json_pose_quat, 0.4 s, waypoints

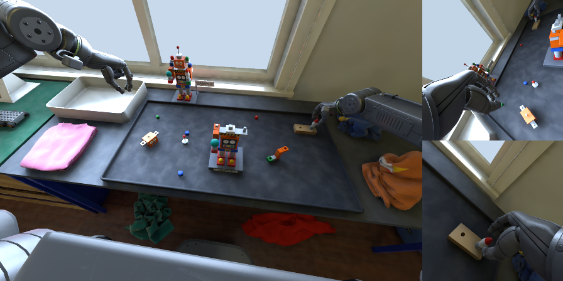R 667 -370 77, 0 0 -100, 100 1 0, 31, tips 13 18 105, 20 61 106, 5 61 106, -8 34 56, -18 33 50. L 495 321 281, 0 0 -100, -87 49 0, 6, tips 13 -30 105, 20 -48 106, 5 -49 105, -8 -34 56, -18 -33 50. Base. Camera 128 11 554, 61 9 -79, 14 -99 0
{"right": {"position": [0.667, -0.370, 0.077], "rotation": [0.001, -0.704, -0.710, 0.001], "gripper": 0.031, "thumb": [0.013, 0.018, 0.105], "index": [0.020, 0.061, 0.106], "middle": [0.005, 0.061, 0.106], "ring": [-0.008, 0.034, 0.056], "little": [-0.018, 0.033, 0.050]}, "left": {"position": [0.495, 0.321, 0.281], "rotation": [0.002, -0.503, 0.864, -0.001], "gripper": 0.006, "thumb": [0.013, -0.030, 0.105], "index": [0.020, -0.048, 0.106], "middle": [0.005, -0.049, 0.105], "ring": [-0.008, -0.034, 0.056], "little": [-0.018, -0.033, 0.050]}, "base": [0.000, 0.000, 0.000]}

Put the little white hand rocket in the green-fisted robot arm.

{"right": {"position": [0.667, -0.370, 0.039], "rotation": [0.000, -0.704, -0.710, 0.001], "gripper": 0.021, "thumb": [0.013, 0.025, 0.105], "index": [0.020, 0.053, 0.106], "middle": [0.005, 0.055, 0.106], "ring": [-0.008, 0.034, 0.055], "little": [-0.017, 0.033, 0.050]}, "left": {"gripper": 0.005, "middle": [0.005, -0.048, 0.105], "little": [-0.018, -0.033, 0.051]}}
